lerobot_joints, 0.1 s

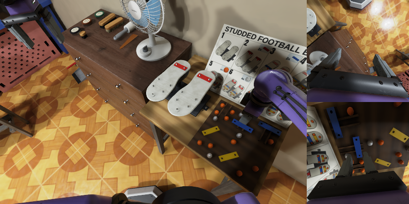R joints 141 104 24 95 -76 -89 -18, 377 -562 84, 0 0 -100, -69 72 0, 33. L joints 140 -3 23 61 17 -97 51, 588 100 417, 0 0 -100, 0 100 0, 94. Torso joints 811. Base. Camera 111 -238 681, 56 5 -83, -10 -99 -13
{"right_j1.pos": 141.2, "right_j2.pos": 103.9, "right_j3.pos": 23.6, "right_j4.pos": 95.1, "right_j5.pos": -76.0, "right_j6.pos": -89.5, "right_j7.pos": -18.0, "right_grip.pos": 35, "left_j1.pos": 140.4, "left_j2.pos": -3.2, "left_j3.pos": 22.7, "left_j4.pos": 61.5, "left_j5.pos": 17.3, "left_j6.pos": -96.6, "left_j7.pos": 51.0, "left_grip.pos": 100, "t1.pos": 810.9, "forward.pos": 0.0, "left.pos": 0.0, "turn_left.pos": 0.0}

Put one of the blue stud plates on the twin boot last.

{"right_j1.pos": 141.8, "right_j2.pos": 103.8, "right_j3.pos": 18.9, "right_j4.pos": 93.2, "right_j5.pos": -78.5, "right_j6.pos": -83.7, "right_j7.pos": -21.4, "right_grip.pos": 35, "left_j1.pos": 140.5, "left_j2.pos": -3.2, "left_j3.pos": 22.7, "left_j4.pos": 61.5, "left_j5.pos": 17.3, "left_j6.pos": -96.6, "left_j7.pos": 51.0, "left_grip.pos": 100, "t1.pos": 810.9, "forward.pos": -0.1, "left.pos": 0.0, "turn_left.pos": 0.0}
